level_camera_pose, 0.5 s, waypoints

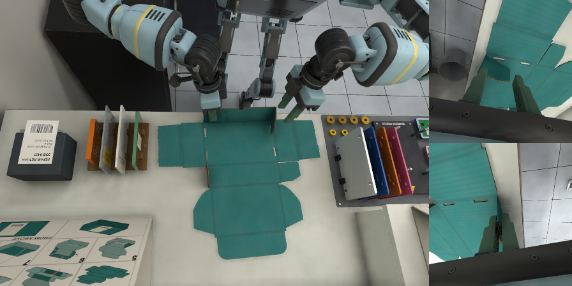R 65 686 319, 19 95 -25, -8 27 96, 7. L 264 634 314, -18 95 -25, 17 -22 -96, 42. Base. Camera 724, 10 94 32, 99 -10 0
R516671330519595475492527596007 L566658329482595475517478404042 B500500500

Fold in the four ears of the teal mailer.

R516672330519595475492526596000 L577659308476595482569504428009
